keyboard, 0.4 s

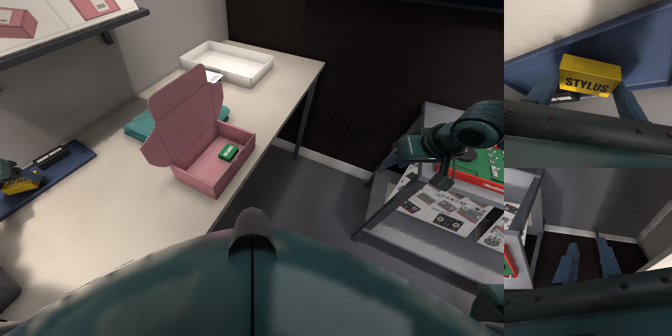R 378 415 342, -1 93 38, -100 -1 0, 28. L -673 491 333, -15 90 40, -94 1 -35, 73. Base. Head 0 52. Camera 530, 0 79 62, 100 0 0

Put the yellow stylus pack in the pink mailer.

L> d77 r36 s30 k4 e5 l6 x10
